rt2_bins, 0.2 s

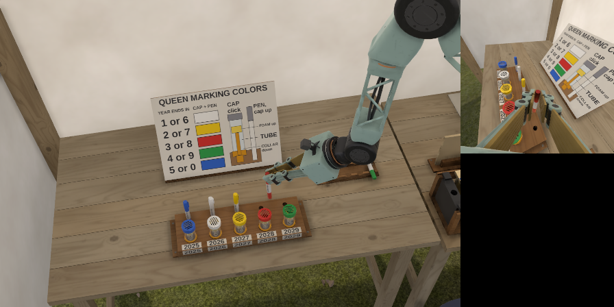R 735 -424 194, 65 -34 -68, -46 -89 0, 13. Base. Camera 936 572 1540, -5 -64 -77, -99 15 -6

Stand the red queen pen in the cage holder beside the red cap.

0 141 136 120 122 122 135 244 128 128 128
